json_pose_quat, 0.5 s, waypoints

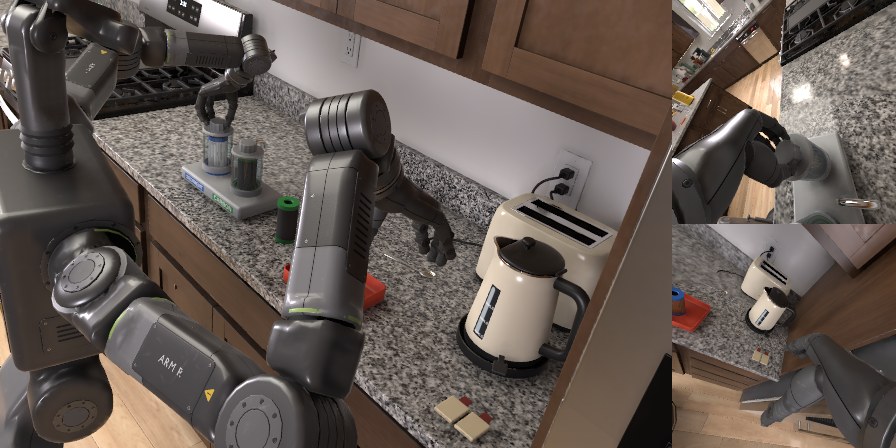R 340 -345 1271, 0 0 -100, 100 0 0, 96, tips 15 -12 123, 21 106 124, 4 106 125, -13 107 122, -28 104 102. L 463 545 1093, -1 0 -100, 54 -84 0, 31, tips 15 -24 124, 22 -70 125, 3 -70 125, -13 -65 122, -28 -66 109. Base. Camera -100 -848 1702, 49 71 -51, 85 -51 11
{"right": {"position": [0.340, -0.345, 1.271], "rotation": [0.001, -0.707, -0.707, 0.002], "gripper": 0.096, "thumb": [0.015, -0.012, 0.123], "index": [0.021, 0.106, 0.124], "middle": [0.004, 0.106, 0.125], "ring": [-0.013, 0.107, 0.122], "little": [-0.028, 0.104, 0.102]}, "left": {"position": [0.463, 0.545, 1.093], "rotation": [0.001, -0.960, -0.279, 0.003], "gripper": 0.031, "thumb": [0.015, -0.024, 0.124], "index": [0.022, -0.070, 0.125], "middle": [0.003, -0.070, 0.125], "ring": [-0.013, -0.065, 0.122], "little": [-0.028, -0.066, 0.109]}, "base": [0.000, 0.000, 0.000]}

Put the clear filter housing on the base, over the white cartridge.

{"right": {"position": [0.339, -0.345, 1.271], "rotation": [0.000, -0.707, -0.707, 0.002]}, "left": {"position": [0.462, 0.543, 1.091], "rotation": [-0.004, -0.962, 0.274, 0.002], "gripper": 0.017, "thumb": [0.019, -0.062, 0.108], "index": [0.020, -0.047, 0.118], "middle": [0.004, -0.056, 0.120]}}
